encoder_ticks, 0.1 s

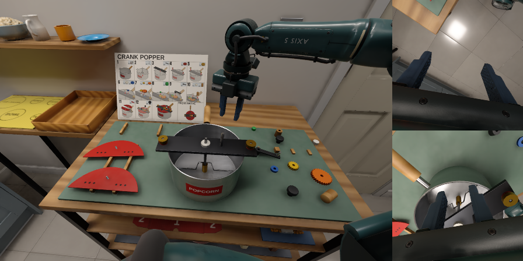R joints 114 42 -109 93 -72 88 93, 487 -212 1030, -1 0 -100, -70 -71 1, 35. L joints 138 77 -126 117 -76 95 -48, 364 360 1033, 0 -1 -100, -100 -8 0, 78. Torso joints 377. Base. Head -13 41. Camera 112 -19 1313, 74 -17 -65, -23 -97 0
3350,2525,812,3109,1233,3045,3103,35,3619,2927,614,3382,1182,3131,1505,78,377,0,0,2048,1899,2509

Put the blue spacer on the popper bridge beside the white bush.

3349,2609,775,3150,1197,3022,3167,35,3620,2926,615,3382,1183,3132,1505,78,375,0,0,2048,1900,2510
